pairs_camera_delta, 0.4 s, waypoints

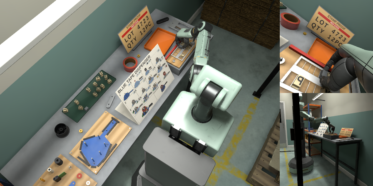R 285 -331 1729, 0 49 87, -77 -55 31, 7, tips 20 38 148, 21 74 150, 8 54 76, -13 51 67. Base. Camera 2296, -2 -50 -87

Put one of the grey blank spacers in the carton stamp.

position x=+0 y=+0 z=+0 grip=+3 thumb thumb_x=+0 thumb_y=-2 thumb_z=+0 index index_x=-1 index_y=+2 index_z=+0 middle middle_x=+0 middle_y=+0 middle_z=+1 ring ring_x=+0 ring_y=-1 ring_z=+0 | base forward=+0 left=+0 turn_left=+0.0
